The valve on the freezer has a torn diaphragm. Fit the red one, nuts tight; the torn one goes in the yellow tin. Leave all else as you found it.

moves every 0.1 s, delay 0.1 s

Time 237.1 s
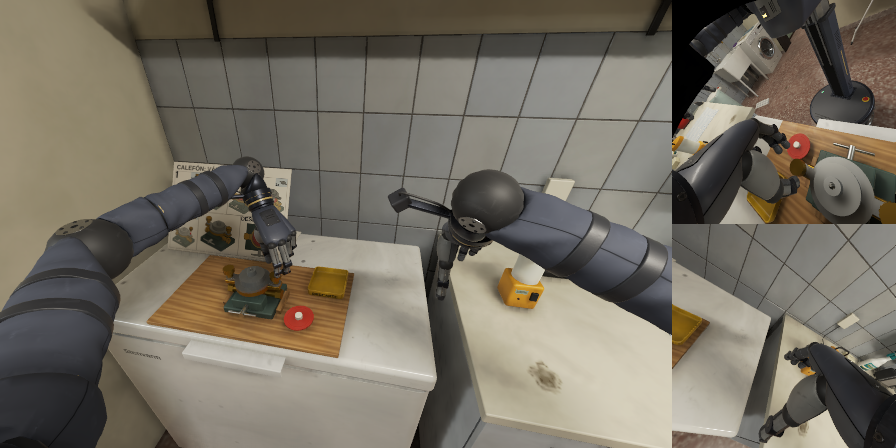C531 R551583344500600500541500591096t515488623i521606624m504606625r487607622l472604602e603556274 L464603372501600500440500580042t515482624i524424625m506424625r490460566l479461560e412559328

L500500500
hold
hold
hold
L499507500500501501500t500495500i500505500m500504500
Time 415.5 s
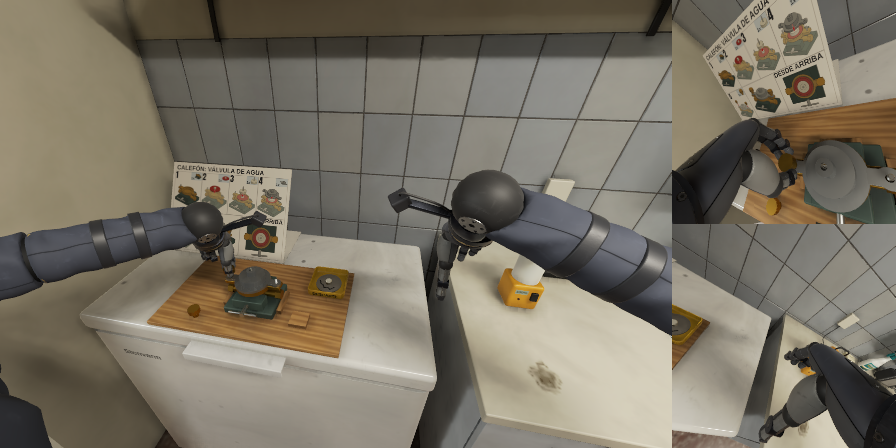C531 R551583344500600500541500591096t515488623i521606624m504606625r487607622l472604602e603556274 L433611378500600500529500404018t516471624i524438626m506437625r490460558l479459553e382554301

L498500499501546500500r500499499l500499499
L498500499500542499500
L498500499500540499500
L498500500500538499500t499482494r499498499
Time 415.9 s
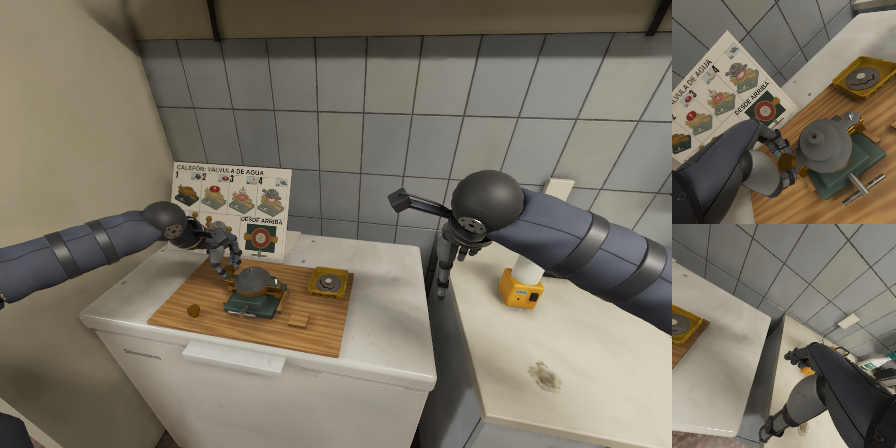C531 R551583344500600500541500591096t515488623i521606624m504606625r487607622l472604602e603556274 L433611378499600500463500407018t516471624i524438626m505437625r490458556l478458551e376560291

L498500500500535499500
L499499500500526499500
L499499501499512499500
hold
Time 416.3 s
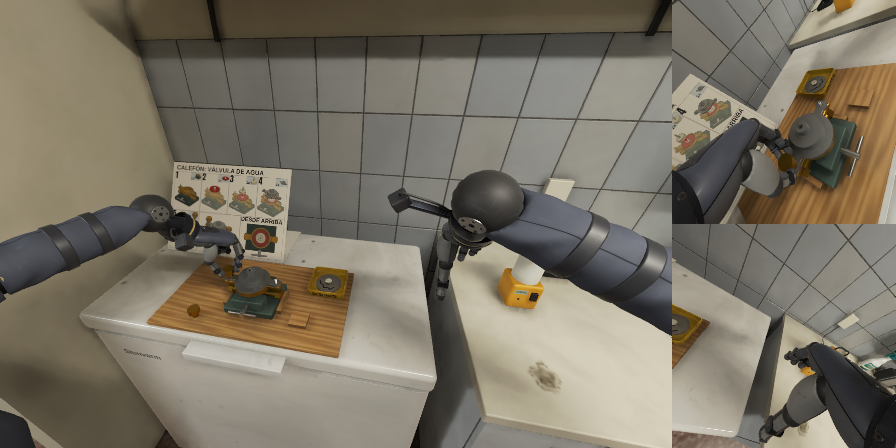C531 R551583344500600500541500591096t515488623i521606624m504606625r487607622l472604602e603556274 L433611378500600501426501432018t516471624i524438626m505437625r490457556l478458551e377559293

hold
L498500500500517500500t499478492i498514495m500511495
L498500500500535500500t500468487i497519493m500515493
L499500500499543500500m500516493e518487528
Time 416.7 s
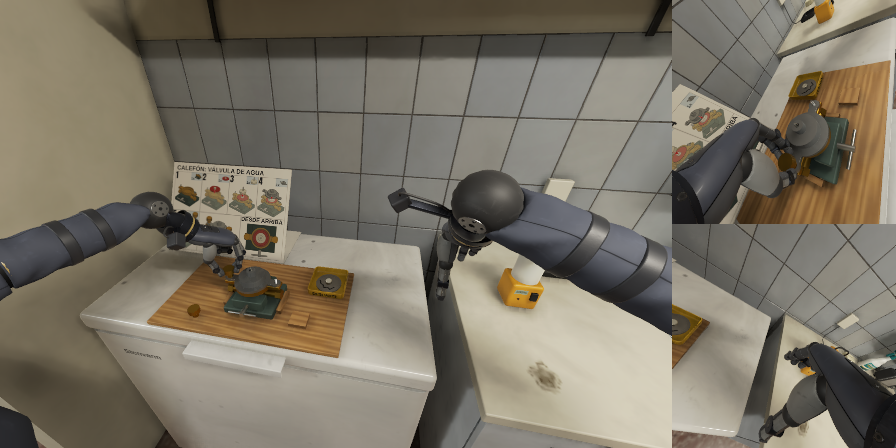C531 R551583344500600500541500591096t515488623i521606624m504606625r487607622l472604602e603556274 L433611378500600501415500447018t516470624i524438626m505437625r490457556l478458551e378558295

L499499501499545500500
L499499501500545500500e528487535
L499499500500543500500
L499499501500540500500
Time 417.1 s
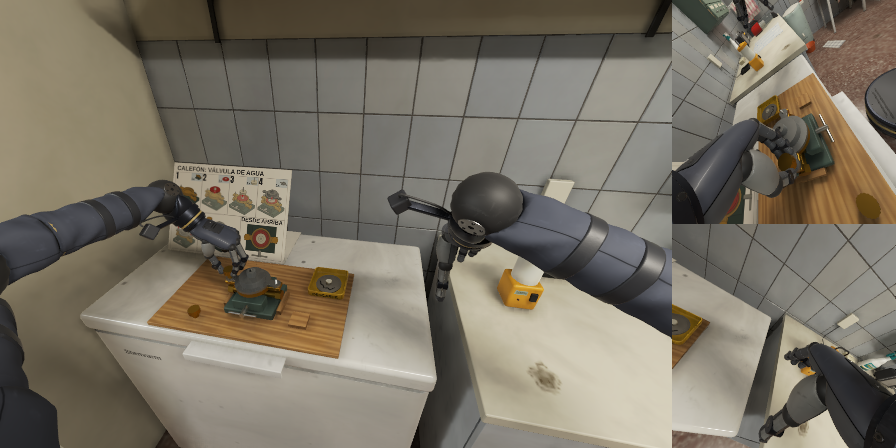C531 R551584344500600500541500591096t515488623i521606624m504606625r487607622l472604602e603556274 L432611378500600501400500509017t515470624i525438626m506437625r490457556l478458551e387553307

L500499500499538500500
L500499500499535500500e532496526
L500500500499532500500i496520492
L499499499500527501500
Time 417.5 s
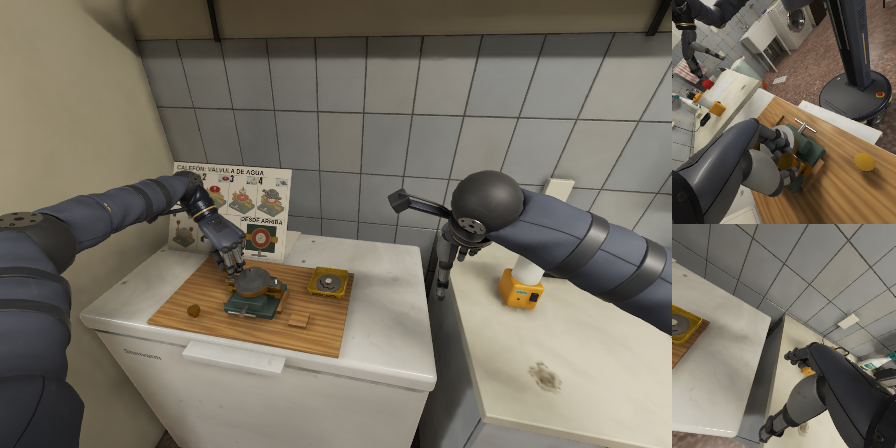C531 R551583344500600500541500591096t515488623i521606624m504606625r487607622l472604602e603556274 L433611378501600500419500559017t519470624i525437626m505438625r490457556l478458551e400552319

L499499499500522501500t494469486
L499499499500514500500
Lt491469486m501512494
hold
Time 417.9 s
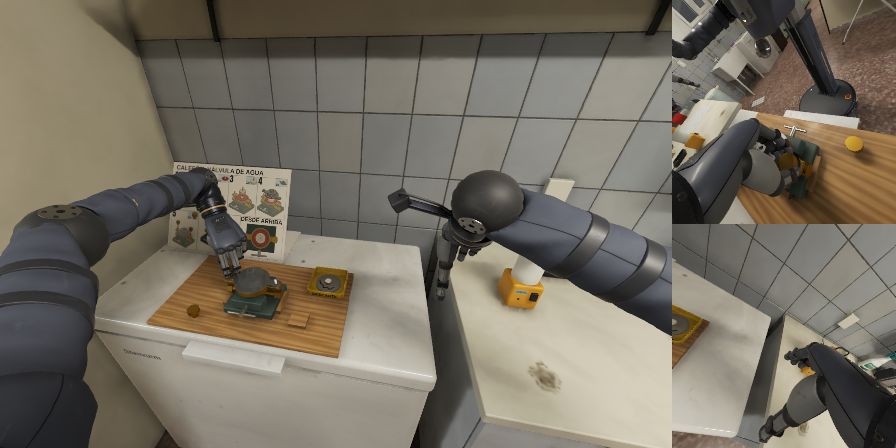C531 R551583344500600500541500591096t515488623i521606624m504606625r487607622l472604602e603556273 L433611378501600500437500578016t522470624i524437626m505440624r490457556l478458551e407552324

hold
L498499499500495500500t495477491i497516494m500510495
L498498499500489500500t497492498i499505499m500504499
L498498499500488500500t500501500i500499500m499500500
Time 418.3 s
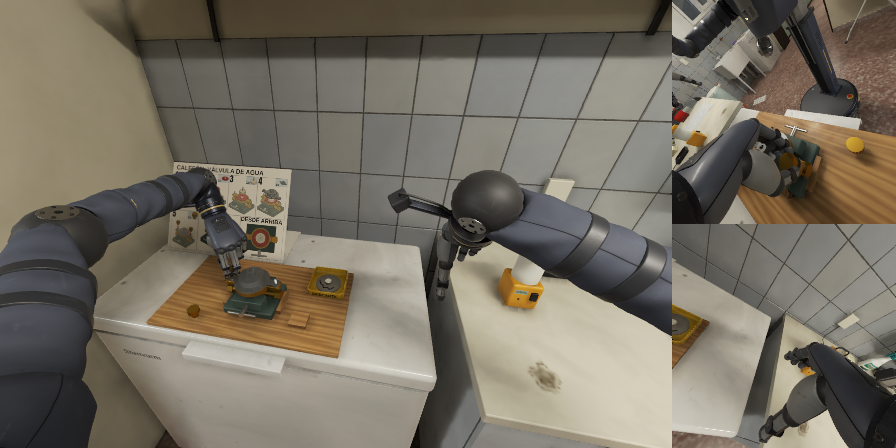C531 R551583344500600500541500591096t515488623i521606624m504606625r487607622l472604602e603556274 L433611378500600500433500575017t521470624i525437626m506439625r490457556l478458551e407552324

L499496499500490500500t501502500i500498500m500499500
L499490499500494500500t501503499i500497499m500498499
L498483499500496500500t501504500i500496500m500497499e496491496
L495481496500489500500t498511500i499488499m500489499r500502504l501502502
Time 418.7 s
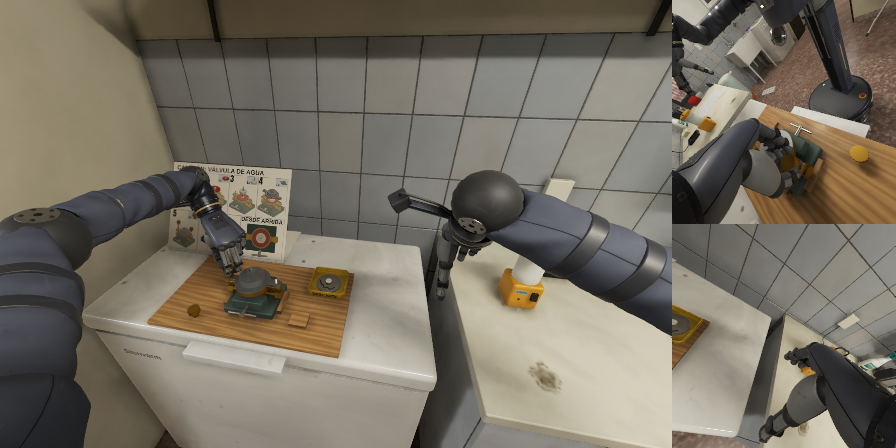C531 R551583344500600500541500591096t515488623i521606624m504606625r487607622l472604602e603556274 L432608378500600500425500566023t521473624i525435626m506435625r490457556l478458551e404552322

L490484491500479500500t496508501i499490500r500501504l500501503
L482491486500467500500t495506500m501492500r500502507l501502506
L477497483500457500500r500500504
L477503482500452499500r500500504l500500503
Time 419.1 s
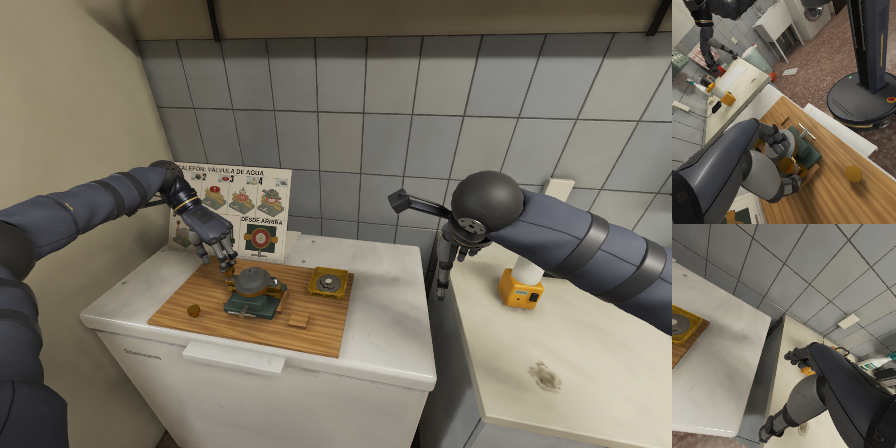C531 R551584344500600500541500591096t515488623i521606624m504606625r487607622l472604602e603556274 L427603374499600500406499534042t517482624i524424626m506425625r490459562l479460556e392550313

L479507483500450499500r500500502l500500502
L482511485500450500500t499500501r500500502l500500502
L484514487500450500500i500501500e478530447
L486518488500450499500r500501501e485528453
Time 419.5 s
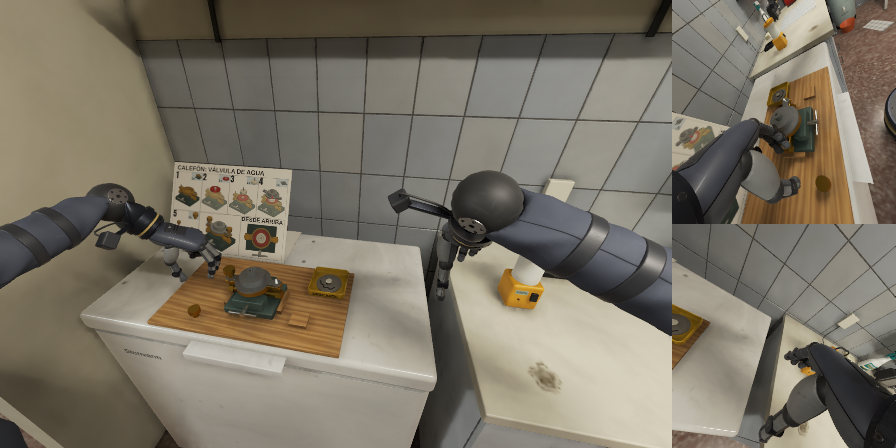C531 R551583344500600500541500591096t515488623i521606624m504606625r487607622l472604602e603556274 L418607368499600500408499462043t516483624i524424626m506424625r490459565l478461559e375561288

L488521490500450499500t500499500r500501501e490522458
L490524492500453500500e494512469
L494526494500458500500e497505481
L497523497500468499500
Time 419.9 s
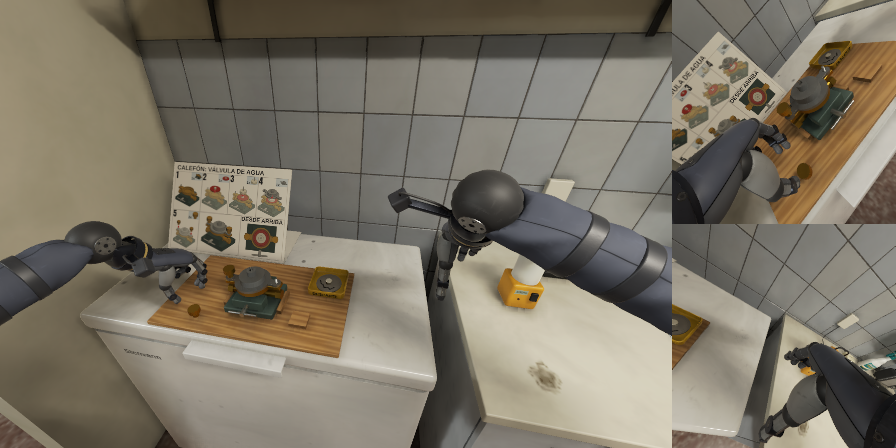C531 R551583344500600500541500591096t515488623i521606624m504606625r487607622l472604602e603556274 L413616364500600500455500411042t515482625i524425626m506424625r490460566l478461559e370570271

L498517499500479499500
L498510499500489500500
L500503500
hold
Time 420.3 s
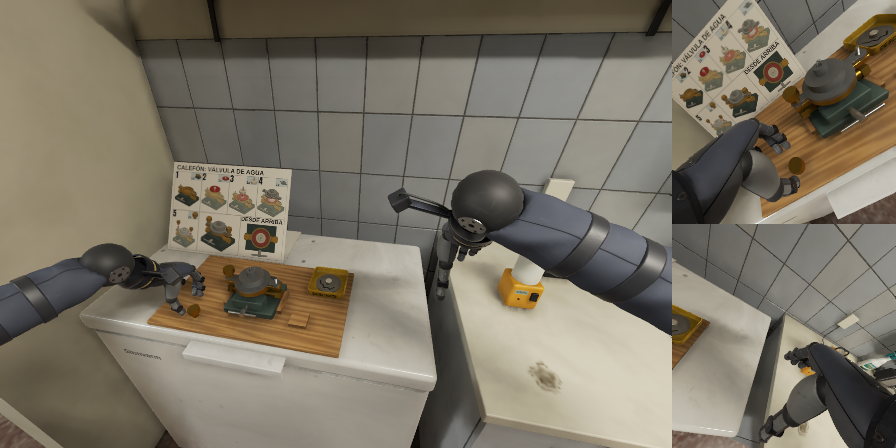C531 R551583344500600500541500591096t515488623i521606624m504606625r487607622l472604602e603556274 L412622363501600501481501402042t516482625i524425626m506424625r490460566l478461559e369570268

hold
L500508500499500501500t499494500i500506500m500504501
L501514501
L501515501t500494500i500506500m500505501
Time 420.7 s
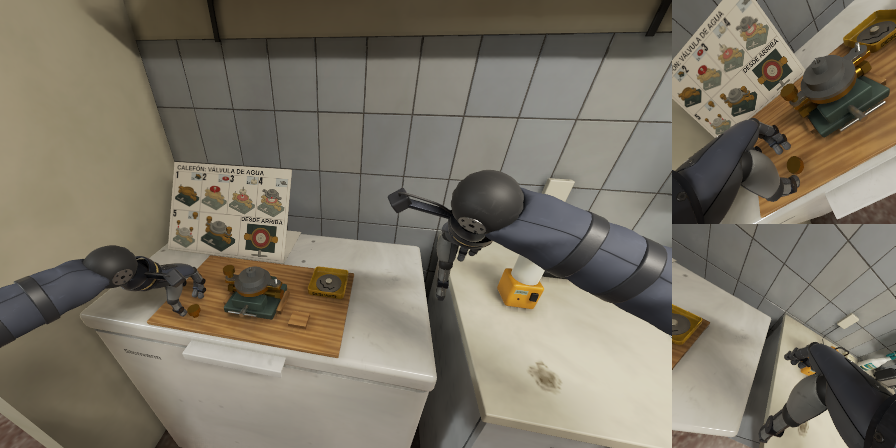C531 R551583344500600500541500591096t515488623i521606624m504606625r487607622l472604602e603556274 L412625363500600500481500402037t515479625i524428626m506426625r490460566l478461559e369570268

L500512500t500495500i500506500m500506500
L500509499t500495500i500506500m500506500
L500505500t500495500i500506500m500506500
L500503500t500494500i500506500m500506500
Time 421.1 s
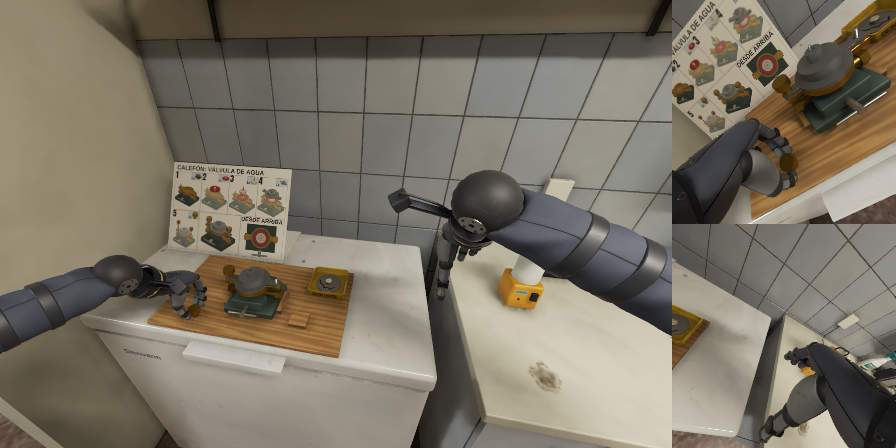C531 R551583344500600500541500591096t515488623i521606624m504606625r487607622l472604602e603556274 L412629363500600500481500402024t515473625i524435626m506433626r490460566l478461559e370569270

L500501500499499500500t500500499i500501499m500506499
Lt501495499i499503499m500502499
L500501500500500500500t501487496i499506498m500504497r500500498l501500498
Lt502481495i499508498m500506497r500500497
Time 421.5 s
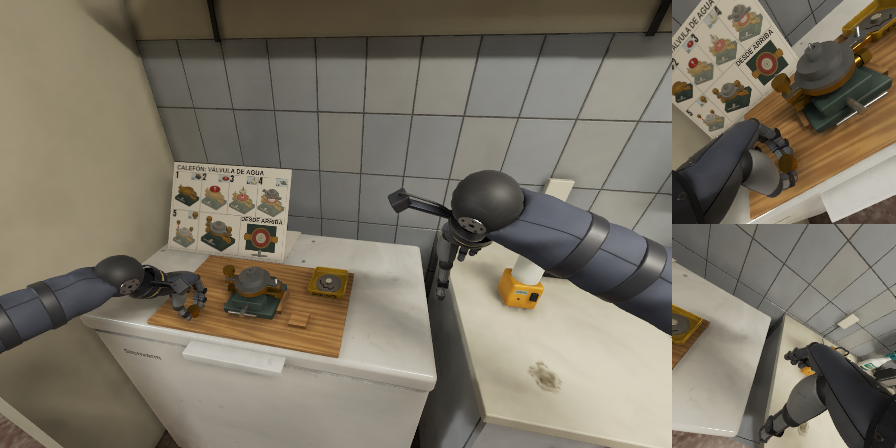C531 R551583344500600500541500591096t515488623i521606624m504606625r487607622l472604602e603556274 L412630363500600499482499402021t515473625i524437625m506436626r490460566l478461559e370568270

L500500499t501485496i499507498m500505498l501500497
L500499499r500500497
L500497500m499506498r500500497l501500498
L500493500l500500498
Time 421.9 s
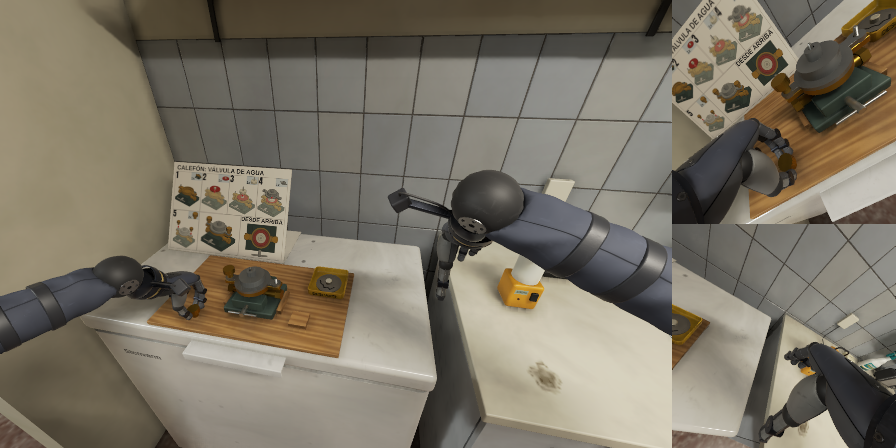C531 R551583344500600500541500591096t515488623i521606624m504606625r487607622l472604602e603556274 L412629363500600500481499402020t515471624i524437626m507436625r490460562l479461556e370569270

L500490500i499508498r500500497l500500498
L501488500t502485496l500500498
L501488500m500507498r500499497l500499498e500504498
L500493500t502483495i498509497m500508497l500499498
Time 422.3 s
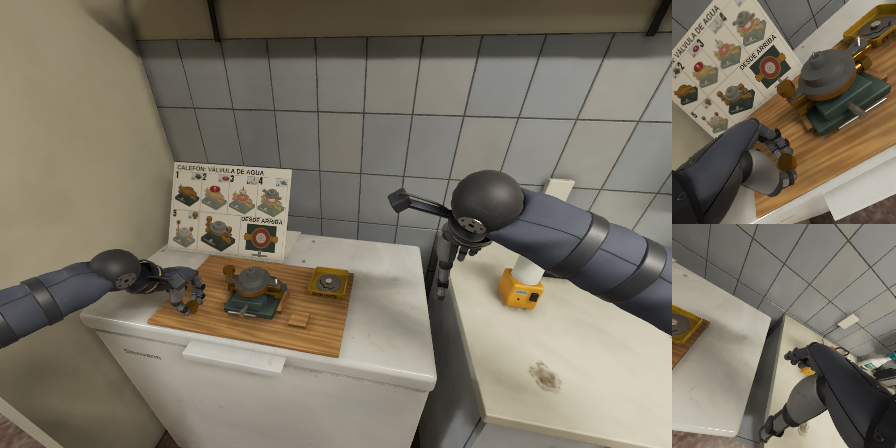C531 R551583344500600500541500591096t515488623i521606624m504606625r487607622l472604602e603556274 L412625363500600500482499402019t515471624i524437626m506436625r490460559l479460554e370569269

L500497500t502482495
Lr500499499l500499498
hold
L501499500500499500500
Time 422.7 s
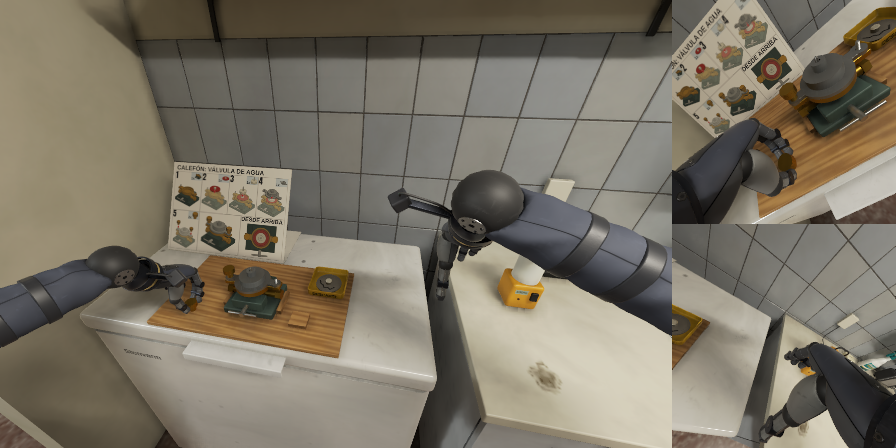C531 R551583344500600500541500591096t515488623i521606624m504606625r487607622l472604602e603556274 L412624363500600500481499402019t515471625i524438626m506436625r490459557l478459551e370570269

L504493501500495500500r499499499l500499500
L510485502500490500500
L518477503500480500500
L524470504500470500500
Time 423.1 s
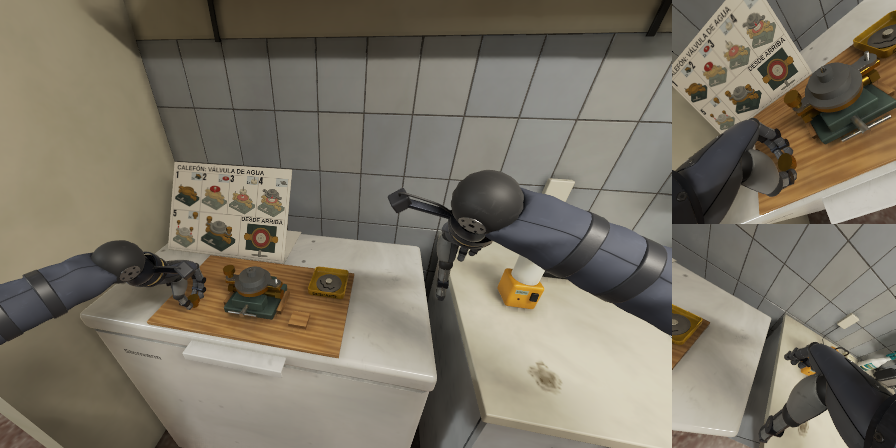C531 R551583344500600500541500591096t515488623i521606624m504606625r487607622l472604602e603556274 L415620364500600499493499400019t515471625i524437626m506436625r490458556l478458551e370569271

L529468506500461500500
L533470507500455500500
L535474508500453501500
L535478508499452501500e543462568
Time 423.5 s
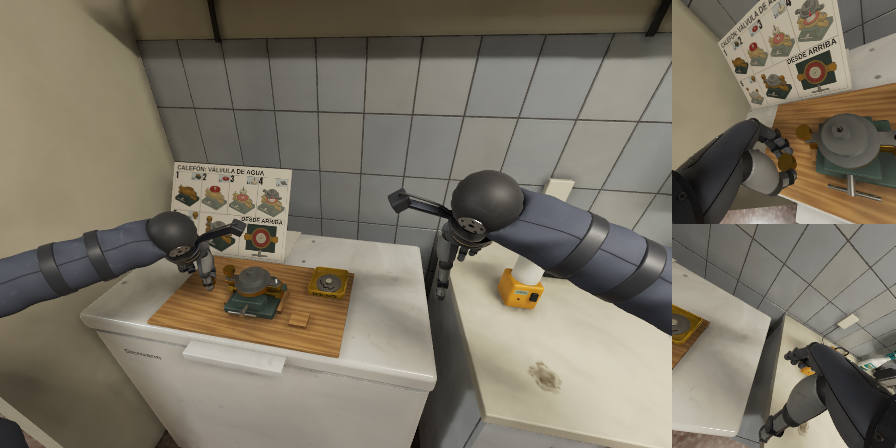C531 R551583344500600500541500591096t515488623i521606624m504606625r487607622l472604602e603556274 L428607366501600500550500413019t515471625i524437626m506436625r489458556l478458551e375561289

L537482507499452501500e553463564
L538486507500452501500e559471557
L542494508499452500500e565471549
L544499509499453500500e570472541
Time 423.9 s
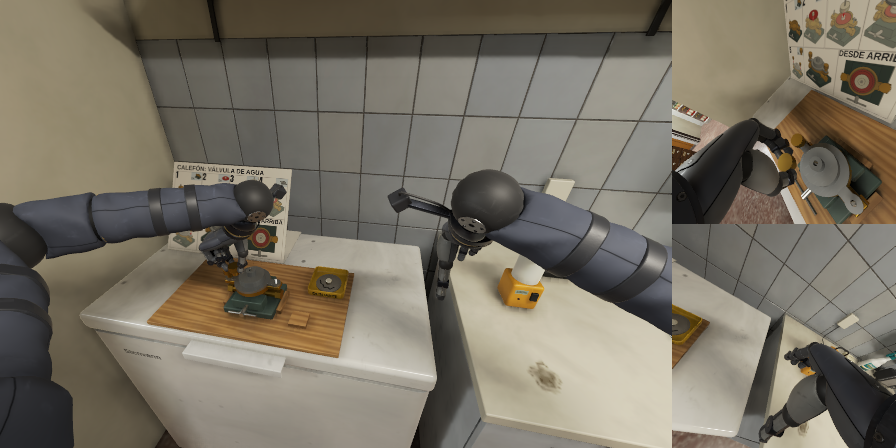C531 R551583344500600500541500591096t515488623i521606624m504606625r487607622l472604602e603556274 L444600369500600500594500467019t515471625i524437626m506436625r489458556l478458551e396546316

L542505508500458501500e566480531
L537512506500466500500e554493522
L526513505500477499500e536502514
L515511503500487499500e521505508
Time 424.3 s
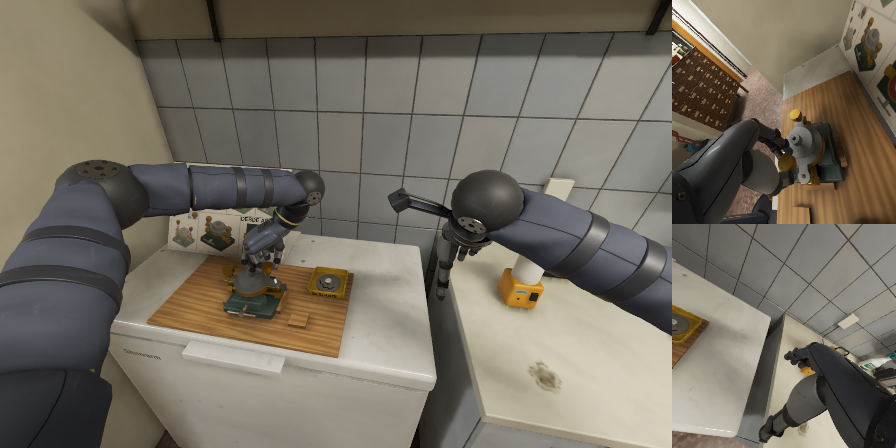C531 R551583344500600500541500591096t515488623i521606624m504606625r487607622l472604602e603556274 L460604372500600500597501523019t515471625i524437626m506436625r489458556l478458551e423538330

L506507501
L502502500500499500500
hold
hold
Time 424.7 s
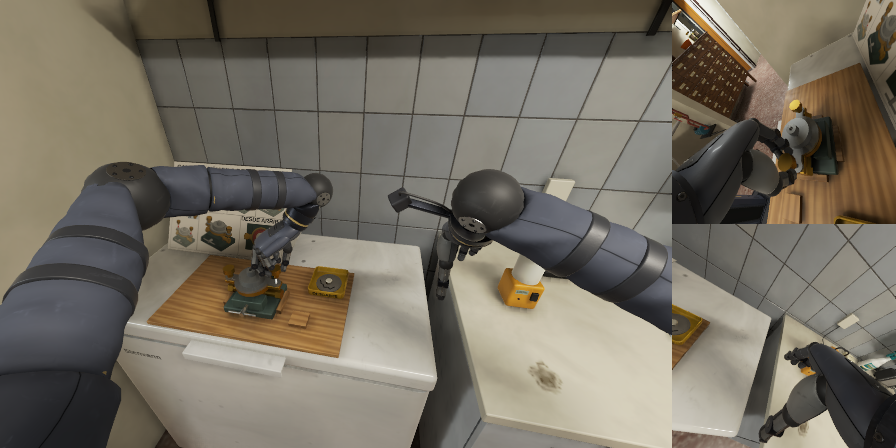C531 R551583344500600500541500591096t515488623i521606624m504606625r487607622l472604602e603556274 L464606373500600499595500531019t515471625i524437626m506436625r489458556l478458551e430539332

L499503500501500500500
L498507499
L498508499
L499506499
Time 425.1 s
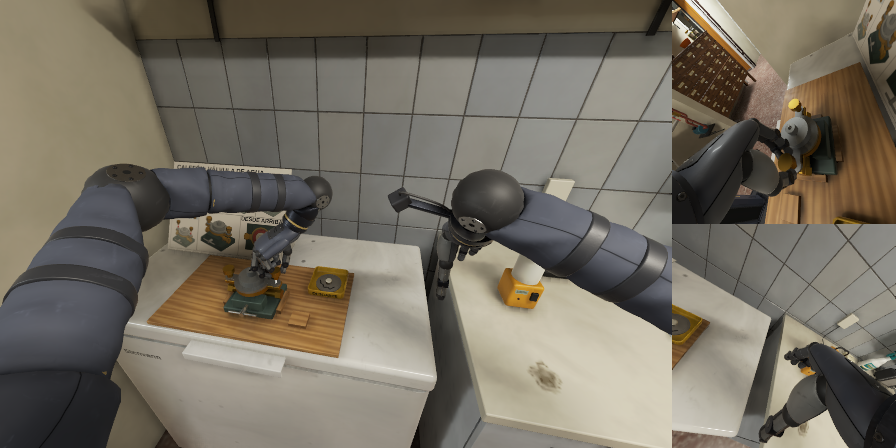C531 R551583344500600500541500591096t515488623i521606624m504606625r487607622l472604602e603556274 L463608373500600500595500531019t515471625i524437626m506436625r489458556l478458551e429540332

L500504500
L500503500500502500500
L500501500500509500500
L500500500500519499500
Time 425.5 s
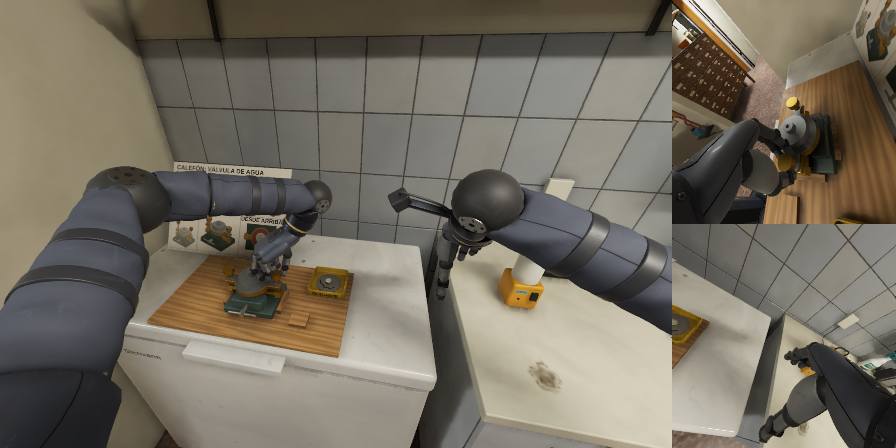C531 R551583344500600500541500591096t515488623i521606624m504606625r487607622l472604602e603556274 L463610373500600500596500528019t515471625i524438625m506436625r489458556l478458551e429541332

L500501500500533500500
L500500500501545500500e477491490
L499500500500552500500
L499501501500555500500
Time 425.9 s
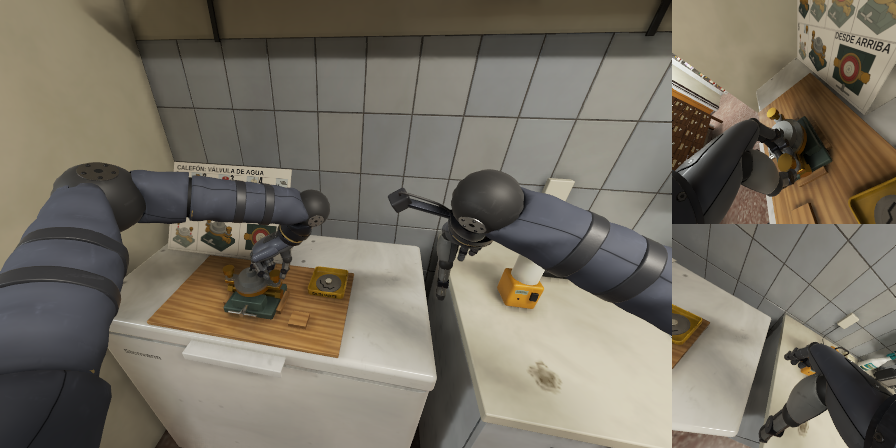C531 R551583344500600500541500591096t515488623i521606624m504606625r487607622l472604602e603556274 L463610373500600501597500474019t515471625i524438625m506436625r489458556l478458551e423539330

L499501501500556500500
L499501500500556500500t501482494r500499499
L499501501500556500500e451524471
L499501501500555500500
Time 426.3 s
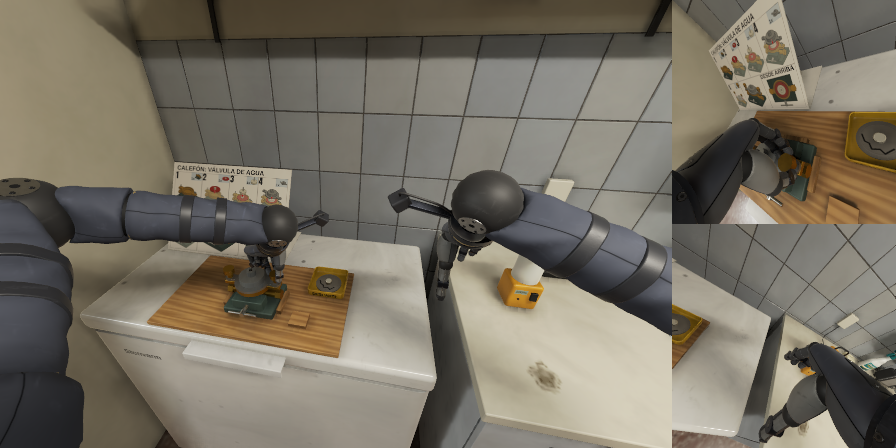C531 R551583344500600500541500591096t515488623i521606624m504606625r487607622l472604602e603556274 L463610373500600500546500411019t515471625i524438625m506437625r490457556l478458551e405541321

L499500501501553500500
L499500501501550500500
L499501501500545499500
L499501501500540499500
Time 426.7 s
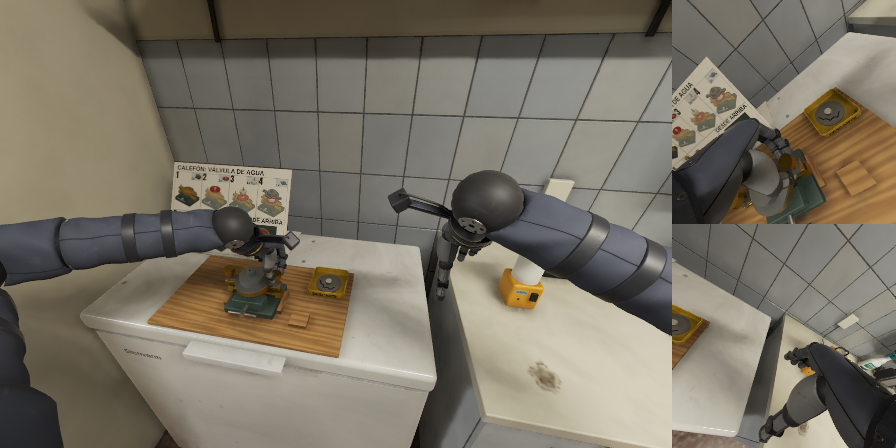C531 R551583344500600500541500591096t515488623i521606624m504606625r487607622l472604602e603556274 L463610373499600500471500404019t515471624i524438625m506437625r490457556l478458551e389550309

L499500501500538499500
L499500502499537500500
L499501502499537500500
L499500502500537500500t499482494i498509497
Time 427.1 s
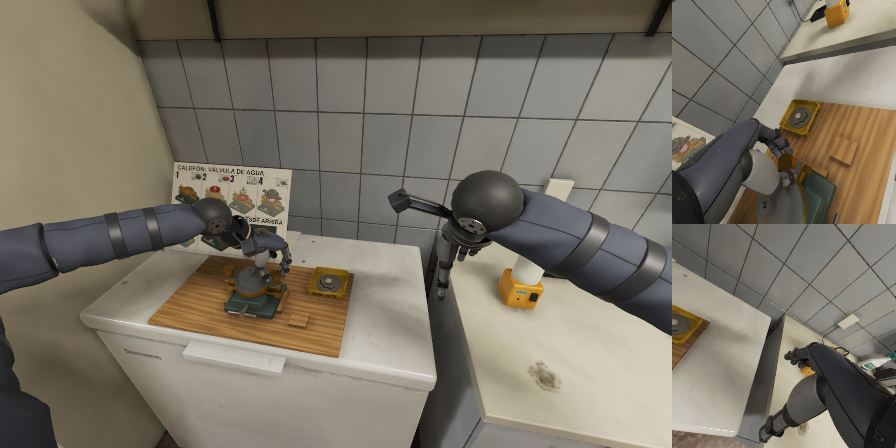C531 R551583344500600500541500591096t515488623i521606624m504606625r487607622l472604602e603556274 L463610373499600500424499435019t516471624i524438625m506437625r490457556l478458551e385553305

L499500502500540499500e511505514
L499500502499544499500
L499500502499547499500
L500500502499552500500
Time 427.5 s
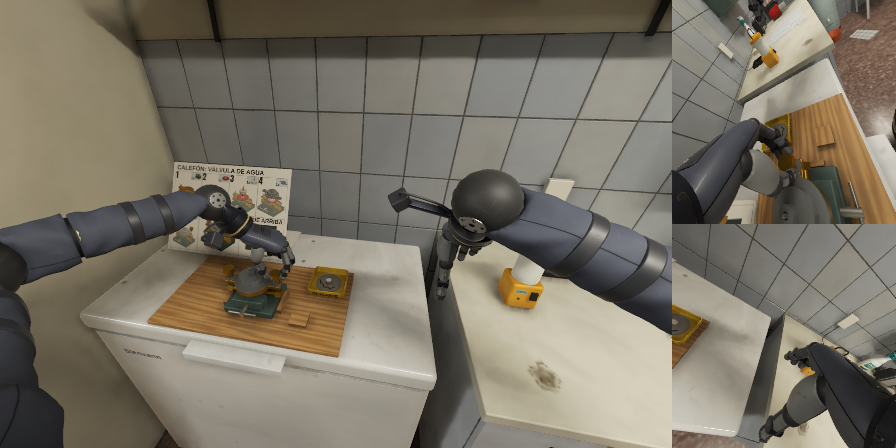C531 R551583344500600500541500591096t515488623i521606624m504606625r487607622l472604602e603556274 L463610373500600501400500492019t516470624i524437625m506436625r490457556l478458551e390554310

L500500502499555500500
L501500502499556500500t498483495i498511497
L501500502499552500500e546498529
L501500502499543501500
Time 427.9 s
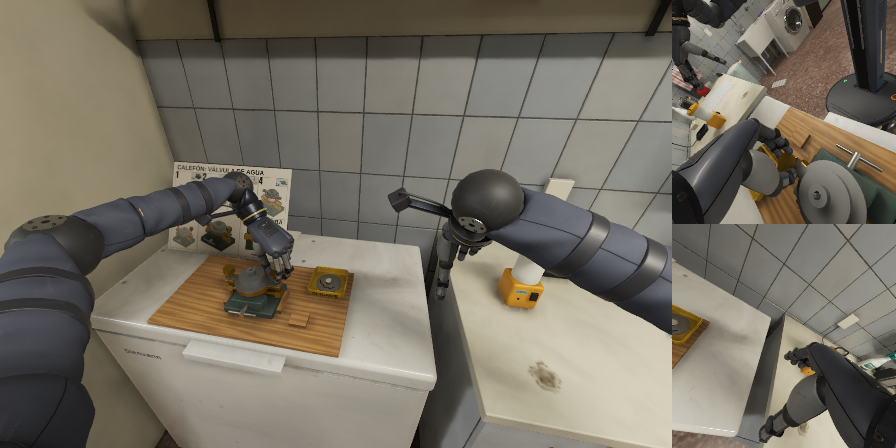C531 R551583344500600500541500591096t515488623i521606624m504606625r487607622l472604602e603556274 L463610373500600501425499566019t516470624i524437626m506436625r490457556l478458551e405555323

L501500501499530501500
L501500501499515500500
hold
hold
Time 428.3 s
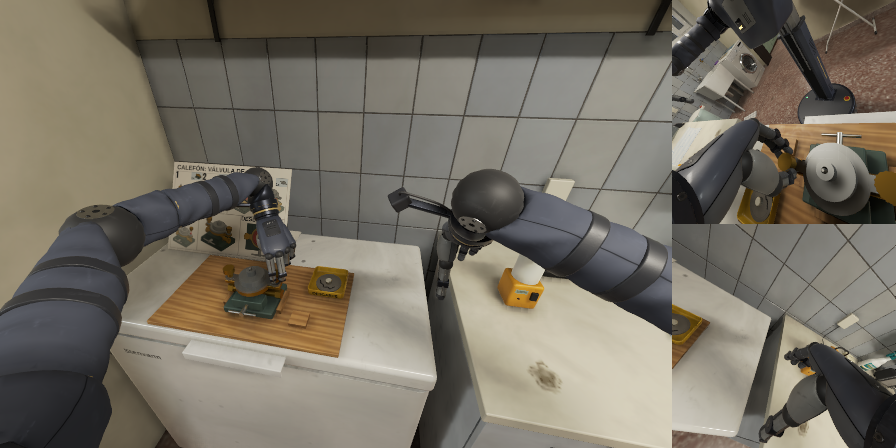C531 R551583344500600500541500591096t515488623i521606624m504606625r487607622l472604602e603556274 L463610373501600501454500589019t515470624i524437626m506436625r490457556l478458551e416554330

hold
Lt499490497i499507498m500505498
L501499501500498500500t500498500i500501500m500501500
L501497501500490500500t500501500i500499500m500499500
L501496501500480500500t500502500i500497500m500498500
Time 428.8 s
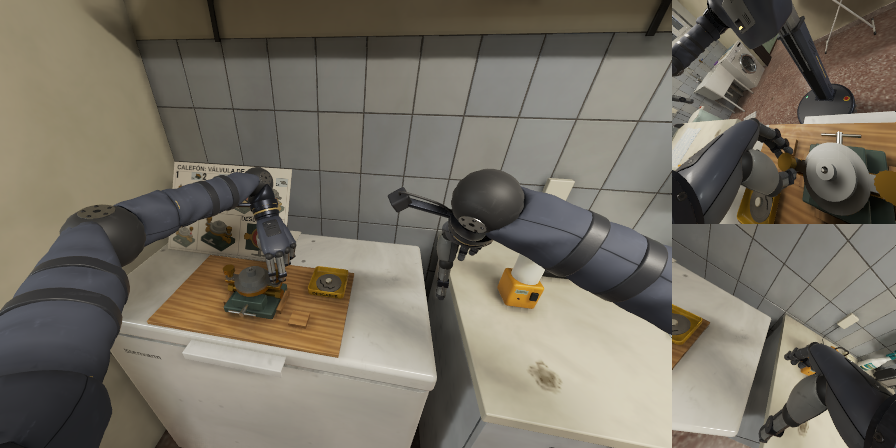C531 R551583344500600500541500591096t515488623i521606624m504606625r487607622l472604602e603556274 L463610373500600501454500589020t515471624i524436626m506435626r490457556l478458551e416554330

L501497501499466500500t500504500i499497500m500497500
L501498500499454500500i499498500m500497500e464498479
L500499499500448499500i499498500m500498500
L499499499500445499500
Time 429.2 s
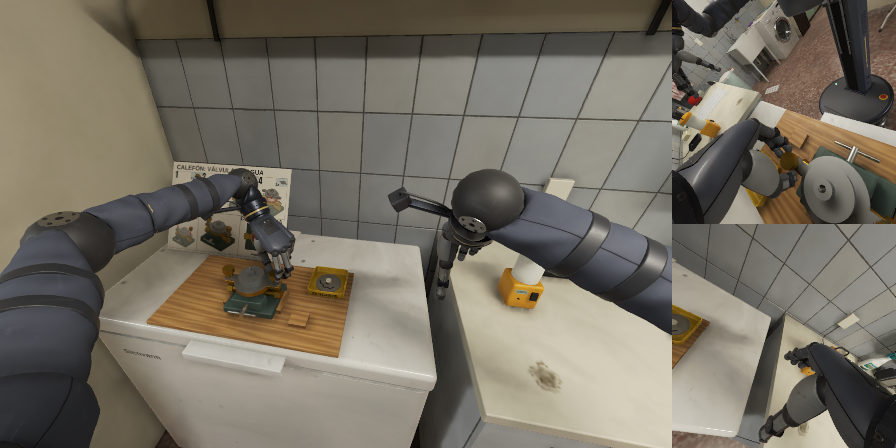C531 R551583344500600500541500591096t515488623i521606624m504606625r487607622l472604602e603556274 L463609373499600501419499558027t515474624i524432626m506432626r490457556l478458551e406554324

L499499499500446499500r500502502l501501502
L501499499500449499500r500501504l500501503
L501499499500454499500r500501503l501503504e478499476
L501499499500459499500r500501506l500501504
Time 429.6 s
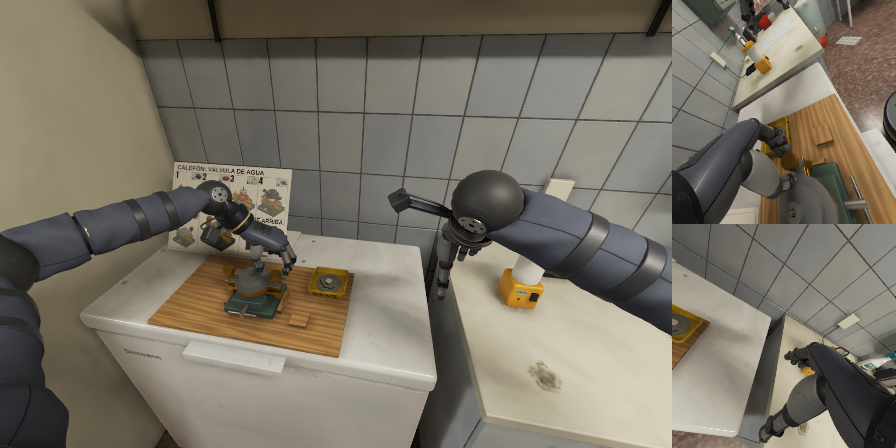C531 R551583344500600500541500591096t515488623i521606624m504606625r487607622l472604602e603556274 L463609373499600501401499484029t515475624i523431626m506431626r490458558l478459553e390555311

L501500499500461499500i500500499l500500503
L500501499500461500500r500500504l500500503
L500500500500461500500r500500502
L500500501500460500500r500500502
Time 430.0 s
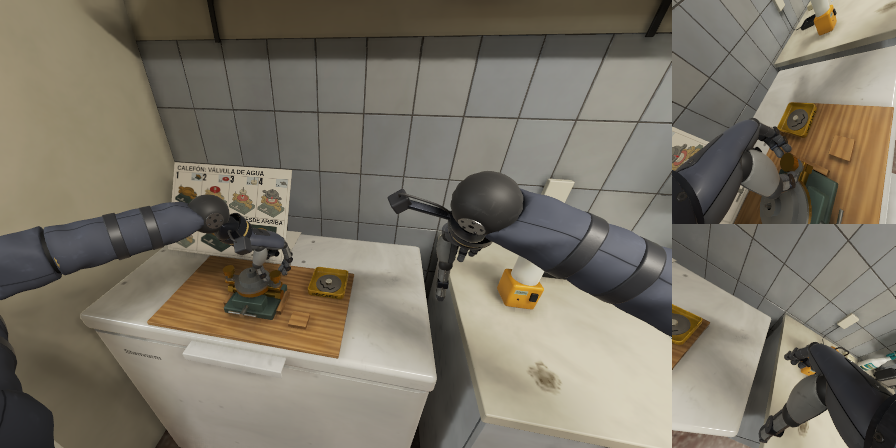C531 R551584344500600500541500591096t515488623i521606624m504606625r487607622l472604602e603556274 L463609373500600501428500431029t515475624i523431625m506431626r490459563l478460557e385555305

L500500501500458499500l501500501
L500500501500455499500l501500501
L500499501500451500500r500500501l501500501
L501499501500447500500e533489532
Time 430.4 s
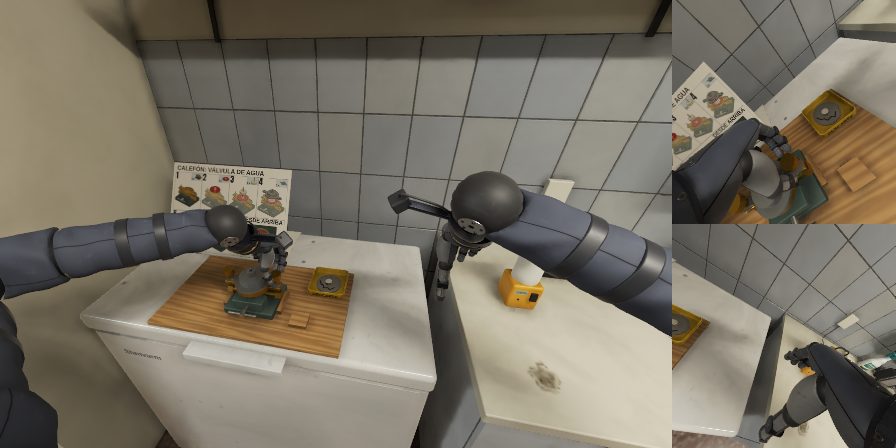C531 R551584344500600500541500591096t515488623i521606624m504606625r487607622l472604602e603556274 L463609373501600500481500402029t515475624i523431625m506431626r490459565l478460559e388555308

L501500500500444500500
L500500500500443501500e544488534
L500500500499443501500
L500500500499443500500e547492527
